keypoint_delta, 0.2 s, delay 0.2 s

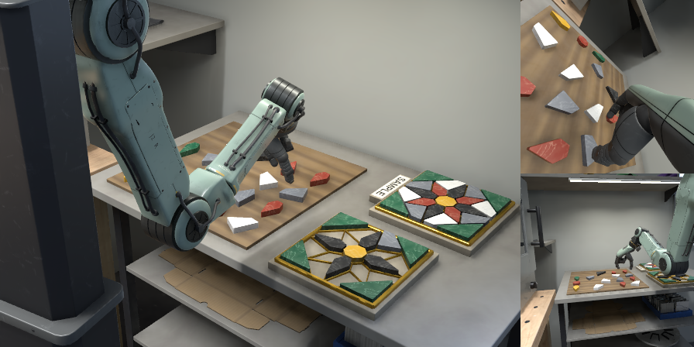R 52 741 1420, 29 95 11, -38 1 92, 43, tips 19 13 149, 19 98 150, 8 53 89, -13 48 79. Base. Camera 821, 0 47 88, 100 -1 0

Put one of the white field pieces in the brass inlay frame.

R471525541511498515489497515t500500500i500500500m500500500r500500499 B500500500
